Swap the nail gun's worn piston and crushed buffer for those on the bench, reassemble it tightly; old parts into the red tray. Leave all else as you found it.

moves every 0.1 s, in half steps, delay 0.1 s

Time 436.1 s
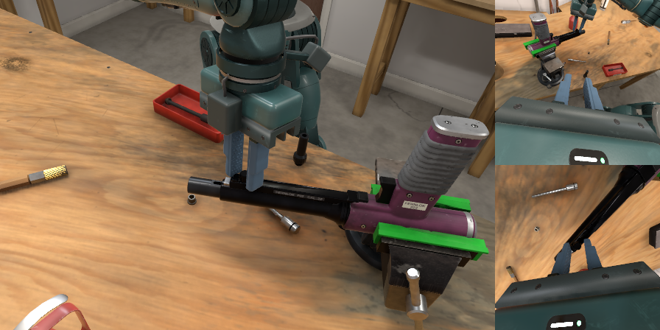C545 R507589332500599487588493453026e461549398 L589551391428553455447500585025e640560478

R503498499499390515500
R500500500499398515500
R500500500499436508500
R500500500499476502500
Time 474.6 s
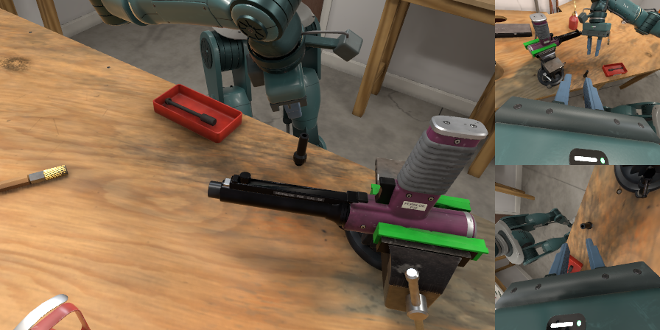C545 R527592376522590537522532408036e457561401 L589551391428553455447500585025e640560478

R524542517457438508503
R524542515461440509500
R522540514462444510500
R519532511470454506500
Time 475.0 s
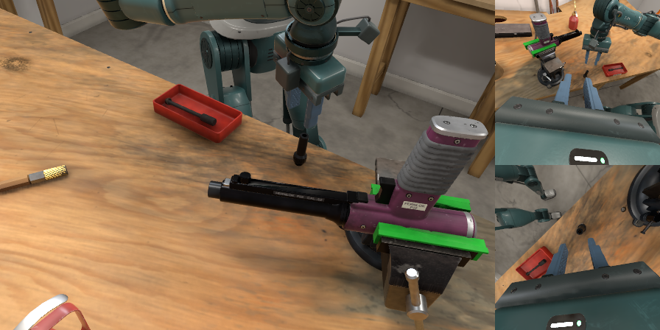C545 R532601380505599513561508421039e461563400 L589551391428553455447500585025e640560478

R512522507479468505500
R506512502489484502500
hold
R500500500500500500500
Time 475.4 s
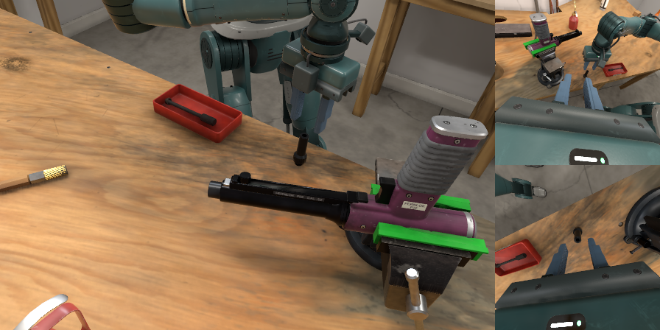C545 R534605381500600500576500434039e462563400 L589551391428553455447500585025e640560478

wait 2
R500518500500500500497
R498538499500500500496
R497550501
R497552501
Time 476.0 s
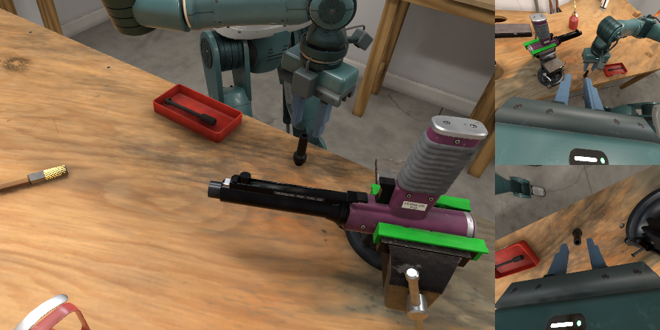C545 R534611381500600500576500434035e462566400 L589551391428553455447500585025e640560478

R500552500
R500552500
R500544500
R500536500500500500497
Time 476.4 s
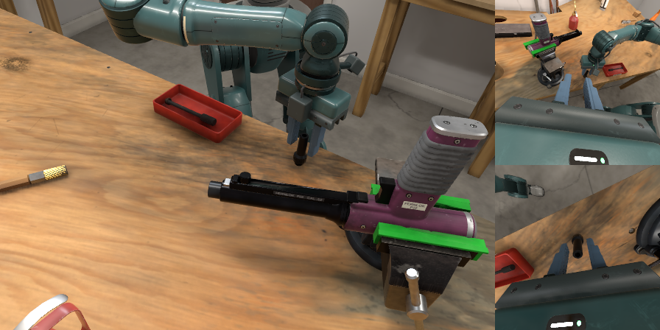C545 R534622381500600500575500434035e461569402 L589551391428553455447500585025e640560478

R500520500500500500497
hold
hold
R498500499500500500468
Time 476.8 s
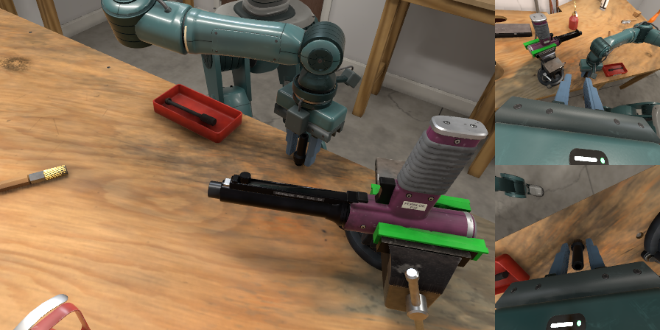C545 R534624381500600500575500434032e461570402 L589551391428553455447500585025e640560478

hold
R500500500
hold
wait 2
R500478500
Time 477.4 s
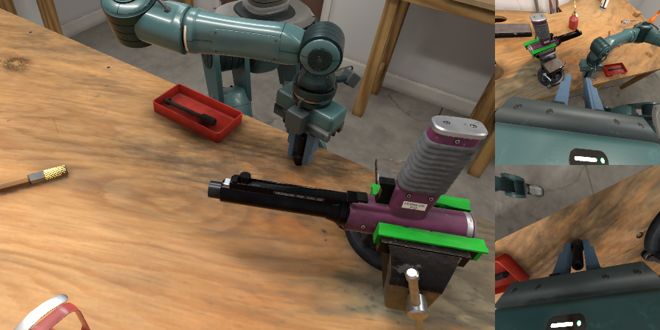C545 R534624381500600500575500434023e461570402 L589551391428553455447500585025e640560478

R500454500502500501500
R493432495510500495500
R482422491520498490500
R470424483532494482500
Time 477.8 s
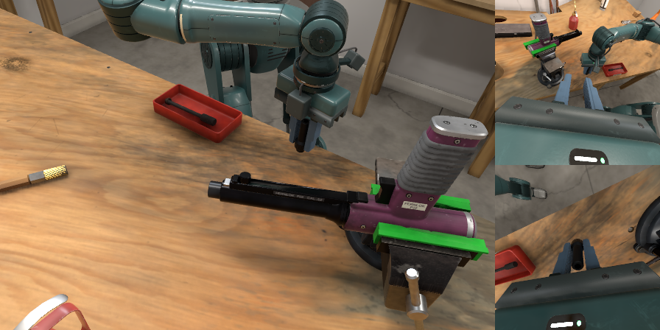C545 R532612380503600507576502435023e459566401 L589551391428553455447500585025e640560478

R463430478539494476500
R460436475539496467500
R461440473537496462500
R462448471531498460500
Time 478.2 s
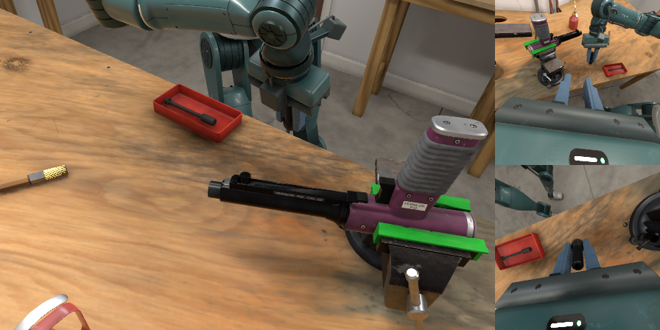C545 R523596375528588538580501439023e453562403 L589551391428553455447500585025e640560478

R461454467526502456500
R462460465521506454500
R460466462515508452500
R461476460509512450500
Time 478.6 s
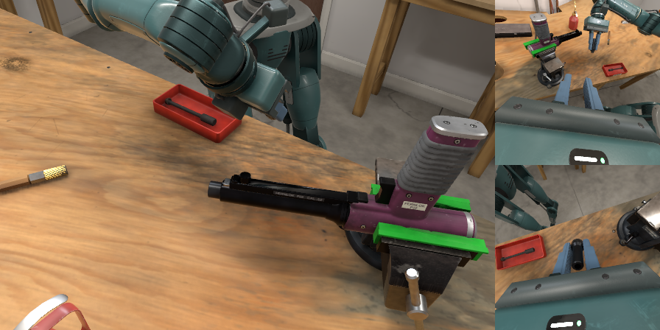C545 R516589368553570547575486436023e448563405 L589551391428553455447500585025e640560478

R460484458505516451500
R457492455500518453500
R456498452497522454500
R454506451493526455500
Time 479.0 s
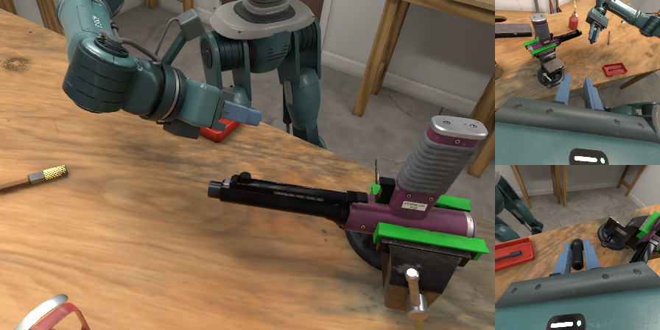C545 R506586357583542537553460426023e442566409 L589551391428553455447500585025e640560478

R452512451488528457500
R450516450483530460500
R447520451481532463500
R446524451480534467500
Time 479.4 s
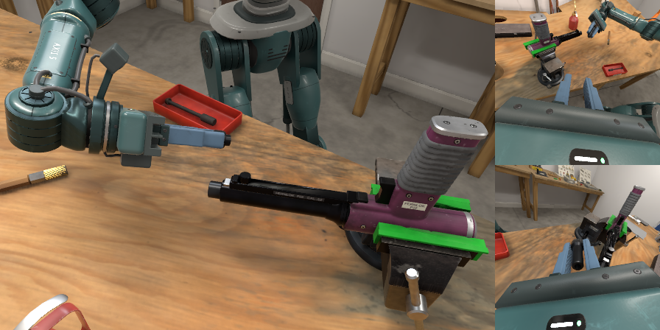C545 R496589348597521515525441423023e439571414 L589551391428553455447500585025e640560478

R446526451477536468500
R451528453476538472500
R463526457478534477500
R496516471486522486500
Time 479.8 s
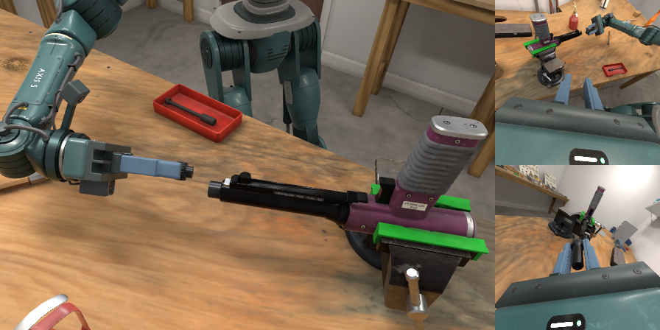C545 R486595338599500488492427432023e439578417 L589551391428553455447500585025e640560478

R524504485
R525498496
R509498499
hold
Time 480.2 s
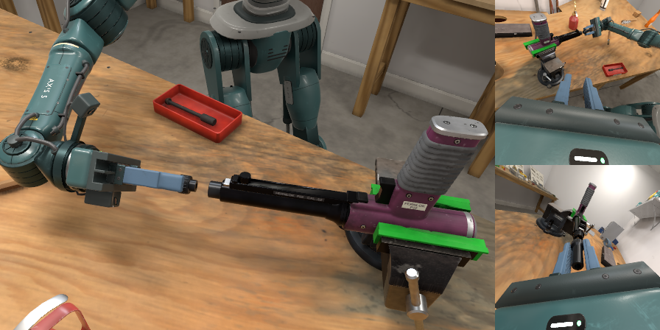C545 R489596336599498484487426434023e440580418 L589551391428553455447500585025e640560478

R500500500
hold
hold
R507500498492502505500
R514500497485502512500
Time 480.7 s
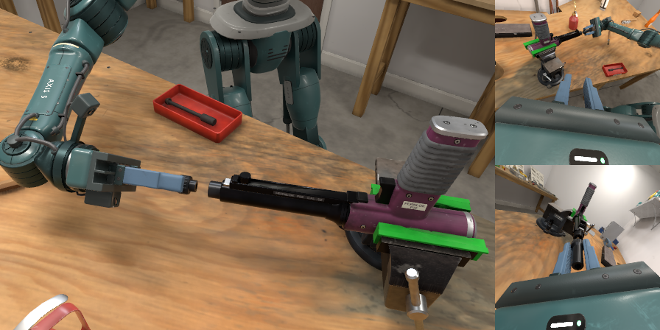C545 R490596335599499483488424436023e440580418 L589551391428553455447500585025e640560478

R517498495487502512500
R517498495493502508500
hold
hold
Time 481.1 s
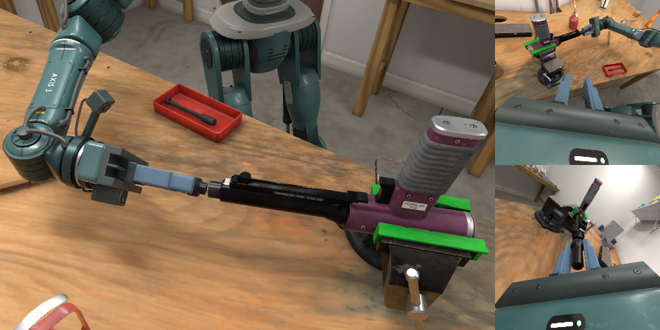C545 R493595335598504482492420441023e439579418 L589551391428553455447500585025e640560478

R500500500
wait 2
R502500501
hold
R502498501
hold
R501498498
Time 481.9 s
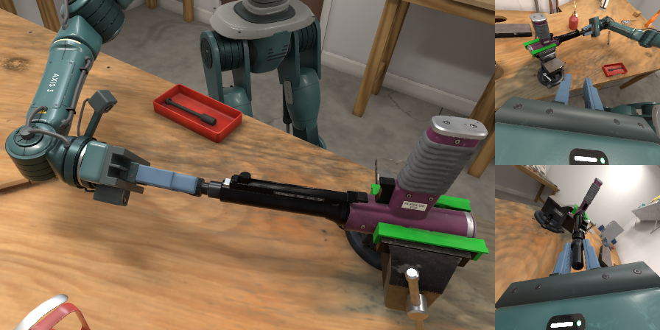C545 R493595335598504482492420441023e439579419 L589551391428553455447500585025e640560478

R501498498
R502498501
R502498501
hold
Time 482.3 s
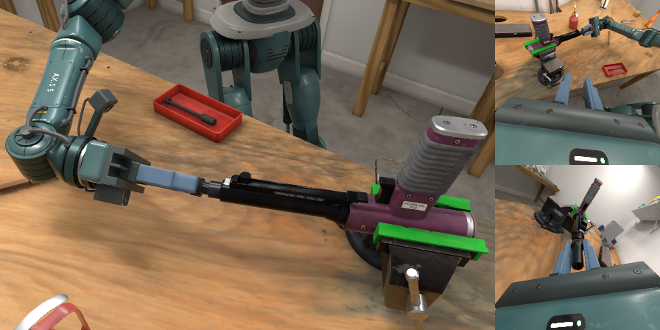C545 R493595335598504482492420441023e439579419 L589551391428553455447500585025e640560478

R502498501
R502498501
hold
R503496499
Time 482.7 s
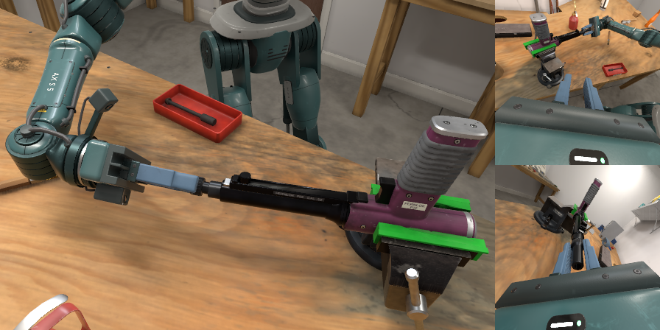C545 R493595335598504482492420441023e439579419 L589551391428553455447500585025e640560478

hold
R502498501499500496500
R502502501498500493500
R502504501499500491500
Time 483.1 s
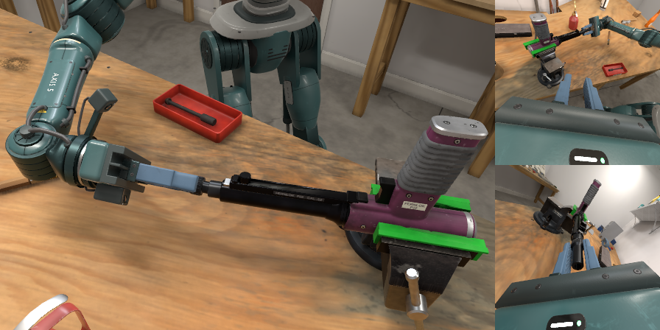C545 R493595335598501482490420441023e439580418 L589551391428553455447500585025e640560478

R503502499499500491500
hold
R502500501499500497500
hold
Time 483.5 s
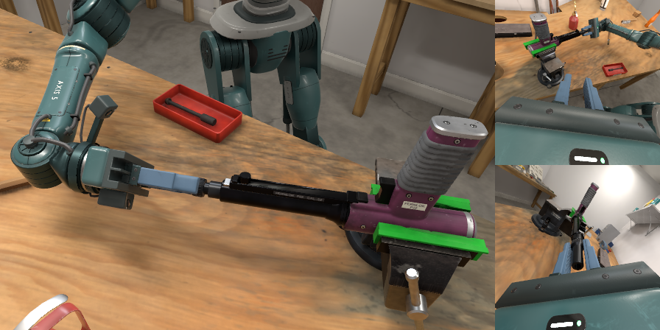C545 R494595334598497482487420442023e441581418 L589551391428553455447500585025e640560478

hold
hold
R500500500506500500500
R500500500539500493500
